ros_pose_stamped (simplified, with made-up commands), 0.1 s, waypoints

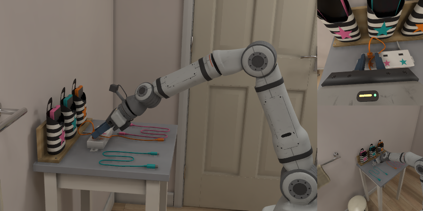R 725 82 899, 74 20 -64, 26 -96 0, 28. Base. Camera 48 1290 1409, 34 -90 -28, -93 -36 3
pose: {position: {x: 0.7245, y: 0.0815, z: 0.8992}, orientation: {x: -0.897, y: -0.121, z: -0.422, w: 0.057}}
gripper: {position: 0.0277}
base: {forward: 0.0000, left: 0.0000, turn_left: 0.000}

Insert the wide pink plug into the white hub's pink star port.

pose: {position: {x: 0.7152, y: 0.0779, z: 0.9091}, orientation: {x: -0.897, y: -0.122, z: -0.420, w: 0.057}}
base: {forward: 0.0011, left: 0.0000, turn_left: 0.000}
